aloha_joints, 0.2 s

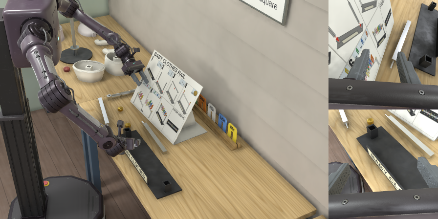R joints 52 70 -108 87 -4 40 -147, 393 -250 154, 20 82 -53, 98 -20 5, 110. L joints 21 60 -56 89 -20 19 -128, 501 189 185, 45 -73 -51, -77 -61 18, 44. Torso joints 861. Base. Camera 382 -1884 1430, 9 82 -56, 99 -11 0
[0.366, 1.042, -0.978, 1.559, -0.342, 0.323, -2.240, 0.40, 0.903, 1.227, -1.887, 1.523, -0.063, 0.703, -2.558, 1.00, 0.861, 0.000, 0.000, 0.000]

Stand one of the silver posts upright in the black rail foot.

[0.458, 0.912, -1.041, 1.480, -0.407, 0.228, -2.313, 0.40, 0.903, 1.226, -1.887, 1.521, -0.063, 0.704, -2.557, 1.00, 0.861, 0.000, 0.000, 0.000]
